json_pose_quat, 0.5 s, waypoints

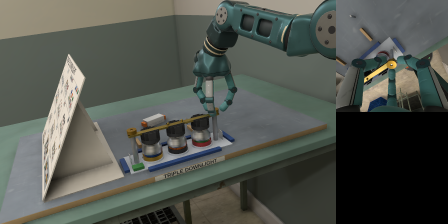R 532 159 934, 0 0 -100, -86 -52 0, 30, tips 0 -23 151, 19 11 151, -21 12 152. Base. Camera -171 391 1219, 92 -14 -36, -19 -97 -11
{"arm": {"position": [0.532, 0.159, 0.934], "rotation": [0.000, -0.871, 0.492, 0.001], "gripper": 0.030, "thumb": [0.000, -0.023, 0.151], "index": [0.019, 0.011, 0.151], "middle": [-0.021, 0.012, 0.152]}, "base": [0.000, 0.000, 0.000]}

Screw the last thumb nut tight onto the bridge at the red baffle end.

{"arm": {"position": [0.530, 0.161, 0.936], "gripper": 0.034, "thumb": [0.000, -0.025, 0.152], "index": [0.022, 0.013, 0.152], "middle": [-0.022, 0.013, 0.152]}}
